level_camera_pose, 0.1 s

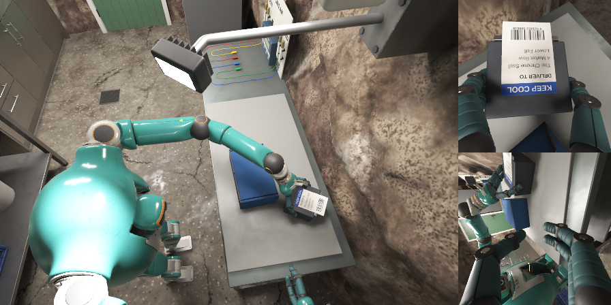R 173 868 55, -13 51 85, 7 86 -50, 28, tips 0 -23 145, 12 22 147, -12 22 147. L 248 926 325, 51 81 -28, -48 0 -87, 118, tips 0 61 150, 12 -74 144, -12 -74 143. Base. Camera 1005, -3 86 51, 100 3 0
R543717264487551585507586450028t500500500i500500500m500500500 L562731331551581472452500413118t500500500i500500500m500500500 B500500500

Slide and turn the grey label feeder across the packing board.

R543717263487551585507586450028i500501500 L555732324544581462436499423103t500487502i500530506m500529506
